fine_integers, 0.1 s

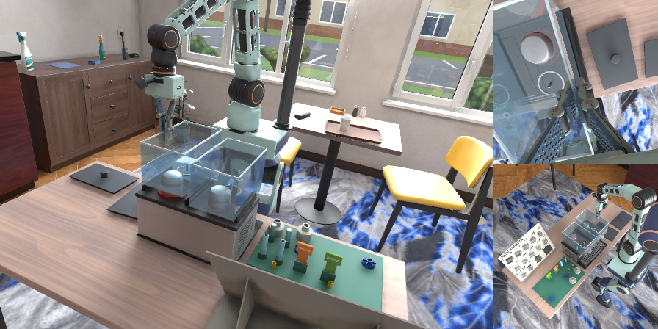R 401 -113 311, 0 3 -100, 0 -100 -3, 2. Base. Camera 1190 428 691, -85 -29 -44, -37 92 11
40097,-11268,31073,-31135,78,-21,247,0,0,0

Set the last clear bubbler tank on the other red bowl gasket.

40032,-11192,29573,-31035,55,-3,0,-17,19,1
